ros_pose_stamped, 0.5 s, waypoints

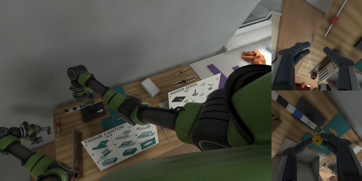R 533 129 972, 4 -13 -99, 73 -67 12, 19, tips 0 -19 145, 12 17 145, -12 18 146. L 437 458 891, 0 0 -100, 38 -92 0, 36, tips 0 27 145, 12 -26 146, -12 -26 146. Base. Camera 97 -22 1708, 47 -18 -87, -36 -93 0
right_pose: {position: {x: 0.5330, y: 0.1295, z: 0.9721}, orientation: {x: 0.915, y: 0.398, z: -0.007, w: 0.066}}
right_gripper: {position: 0.0190}
right_thumb: {thumb_x: 0.0000, thumb_y: -0.0185, thumb_z: 0.1446}
right_index: {index_x: 0.0115, index_y: 0.0170, index_z: 0.1454}
right_middle: {middle_x: -0.0115, middle_y: 0.0180, middle_z: 0.1457}
left_pose: {position: {x: 0.4371, y: 0.4584, z: 0.8911}, orientation: {x: 0.981, y: 0.196, z: -0.002, w: 0.001}}
left_gripper: {position: 0.0356}
left_thumb: {thumb_x: 0.0000, thumb_y: 0.0267, thumb_z: 0.1454}
left_index: {index_x: 0.0115, index_y: -0.0258, index_z: 0.1464}
left_middle: {middle_x: -0.0115, middle_y: -0.0262, middle_z: 0.1464}
base: {forward: 0.0000, left: 0.0000, turn_left: 0.000}

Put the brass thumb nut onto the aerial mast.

right_pose: {position: {x: 0.5425, y: 0.1678, z: 0.9531}, orientation: {x: 0.849, y: 0.528, z: 0.006, w: 0.027}}
right_gripper: {position: 0.0041}
right_thumb: {thumb_x: 0.0000, thumb_y: -0.0067, thumb_z: 0.1402}
right_index: {index_x: 0.0115, index_y: 0.0080, index_z: 0.1419}
right_middle: {middle_x: -0.0115, middle_y: 0.0069, middle_z: 0.1420}
left_pose: {position: {x: 0.4370, y: 0.4583, z: 0.8911}, orientation: {x: 0.981, y: 0.196, z: -0.002, w: 0.001}}
left_gripper: {position: 0.0357}
left_thumb: {thumb_x: 0.0000, thumb_y: 0.0266, thumb_z: 0.1446}
left_index: {index_x: 0.0115, index_y: -0.0259, index_z: 0.1464}
left_middle: {middle_x: -0.0115, middle_y: -0.0263, middle_z: 0.1463}
base: {forward: -0.0001, left: -0.0002, turn_left: 0.000}
